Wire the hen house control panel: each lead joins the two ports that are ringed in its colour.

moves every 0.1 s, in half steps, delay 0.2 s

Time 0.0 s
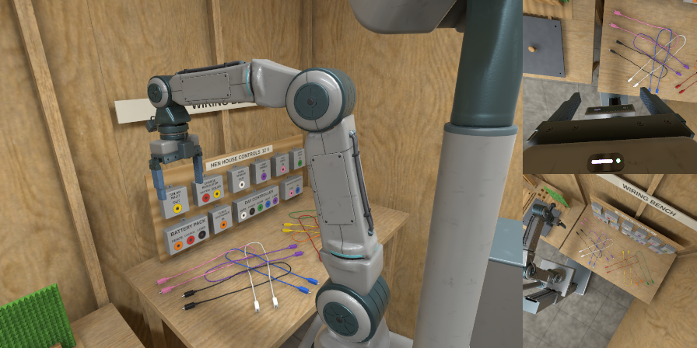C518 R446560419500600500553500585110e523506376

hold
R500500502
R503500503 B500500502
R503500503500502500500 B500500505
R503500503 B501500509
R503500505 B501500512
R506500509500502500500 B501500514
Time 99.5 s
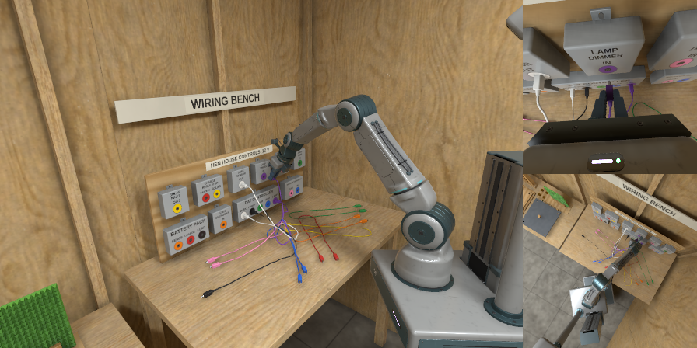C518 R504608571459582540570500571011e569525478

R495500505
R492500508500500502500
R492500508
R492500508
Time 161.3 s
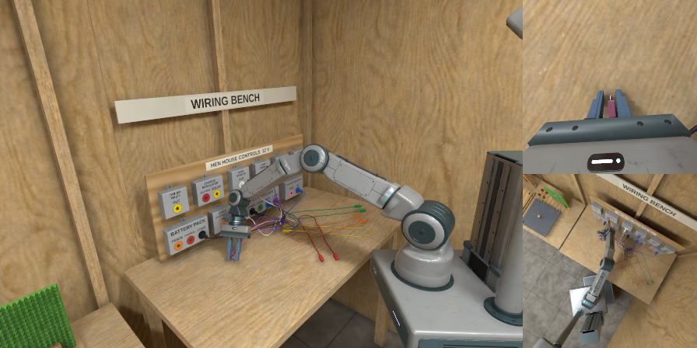C518 R463660489487586451403500525020e543564493

R500506498
R500508500
R500500500
hold
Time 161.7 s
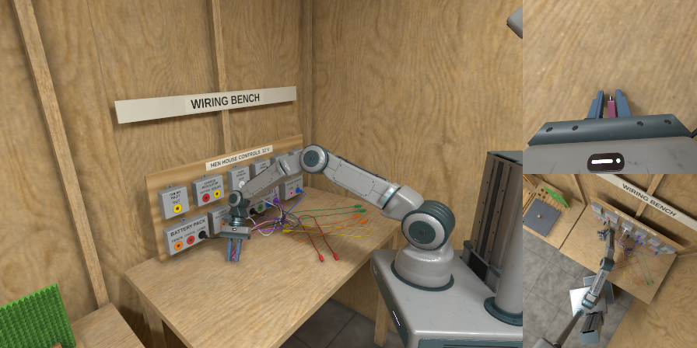C518 R463661489487586451403500525021e542565493

hold
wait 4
R502498501
R504498507
R504498516
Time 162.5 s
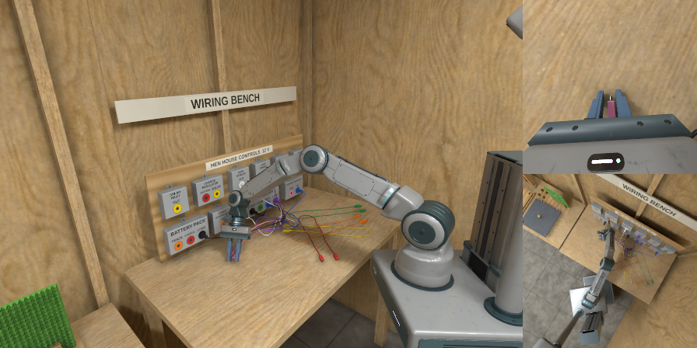C518 R463661489487586451403500525020e542565493

R505498521
R506500523
R506500523
R505500521500500500479
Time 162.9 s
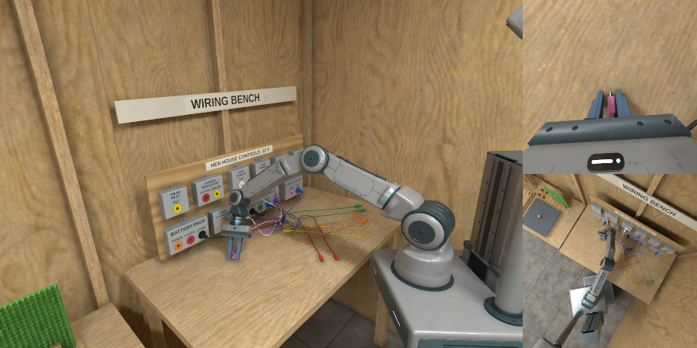C518 R464660492487586451403500525020e543565494

hold
hold
R500500500
hold
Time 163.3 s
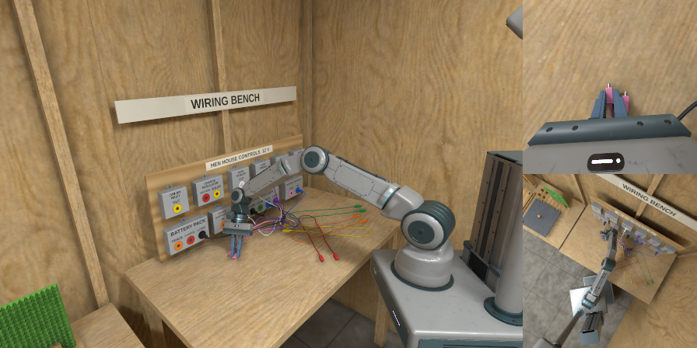C518 R465660495487586451403500525011e544566495

hold
R503480495
R512462491
R536446489500502500500
R560446493500506498500
R579450517500512498500
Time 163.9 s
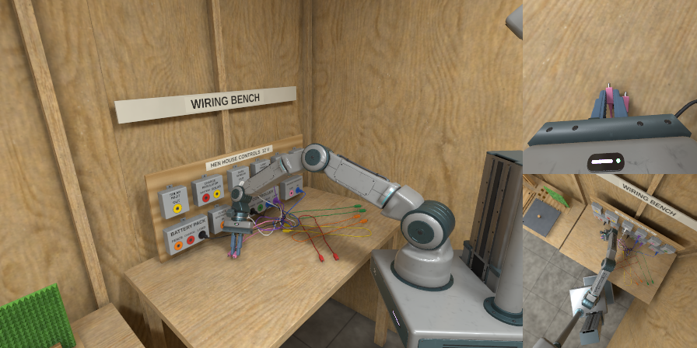C518 R466656494487586451403500525011e547560494

R587454542500516500500
R591458559500520500500
R594458563500520500500
R593460559500520498500
